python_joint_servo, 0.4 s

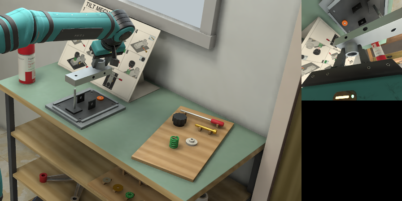R joints 8 -7 109 33 70 -82, 626 34 177, 23 48 -85, -90 43 -1, 36. Camera -688 -955 962, 75 44 -49, 55 -83 10
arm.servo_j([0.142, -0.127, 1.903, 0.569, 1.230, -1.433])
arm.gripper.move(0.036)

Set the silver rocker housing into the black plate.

arm.servo_j([0.130, -0.115, 1.899, 0.592, 1.242, -1.461])
arm.gripper.move(0.000)
